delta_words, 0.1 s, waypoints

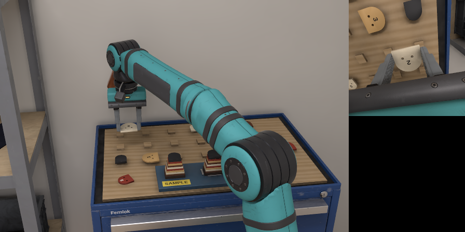R -146 608 1176, 0 100 0, -99 0 -12, 50. Base. Camera 705, 0 44 90, 100 1 0

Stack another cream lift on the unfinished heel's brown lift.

R right 44 up 9 near 15 ccw 1 close 10 B500500500
